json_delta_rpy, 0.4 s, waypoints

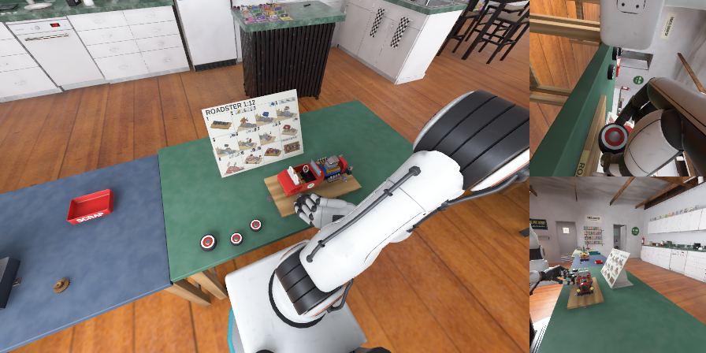R 317 -178 51, 88 5 -46, 3 98 17, 32, tips 20 30 177, 21 102 178, 9 64 89, -15 61 80, -31 60 73. Base. Camera 9 125 733, 56 -24 -79, -39 -92 0

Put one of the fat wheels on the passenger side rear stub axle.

{"arm": {"position": {"x": 2.6, "y": 2.0, "z": -1.2}, "grip": 0.12, "thumb": {"thumb_x": 1.2, "thumb_y": 21.0, "thumb_z": -4.0}, "index": {"index_x": 2.6, "index_y": -20.6, "index_z": -4.7}, "middle": {"middle_x": 0.0, "middle_y": 0.0, "middle_z": -0.1}, "ring": {"ring_x": -0.3, "ring_y": 0.5, "ring_z": -0.3}, "little": {"little_x": 0.7, "little_y": -0.1, "little_z": 0.0}}}
